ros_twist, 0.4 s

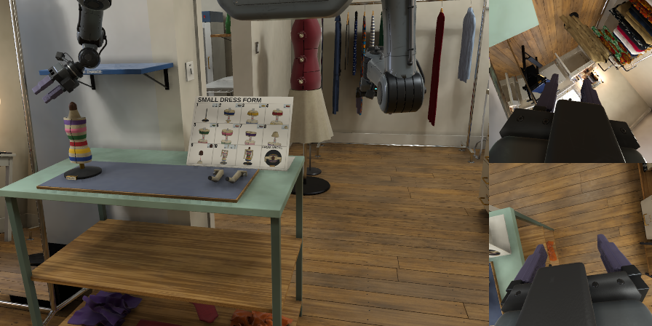R 429 -220 1048, 50 0 -87, 0 -100 0, 94. L 125 899 1136, -50 67 -55, -73 2 68, 43. Base. Camera -1108 -213 1327, 91 28 -30, 28 -96 -4

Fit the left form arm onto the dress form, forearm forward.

right_twist: {linear: {x: 0.000, y: 0.000, z: 0.000}, angular: {x: 0.00, y: 0.00, z: 0.00}}
right_gripper: {position: 0.094}
left_twist: {linear: {x: 0.001, y: -0.073, z: -0.005}, angular: {x: -0.23, y: -0.11, z: 0.03}}
left_gripper: {position: 0.043}
cmd_vel: {linear: {x: 0.000, y: 0.000}, angular: {z: 0.000}}
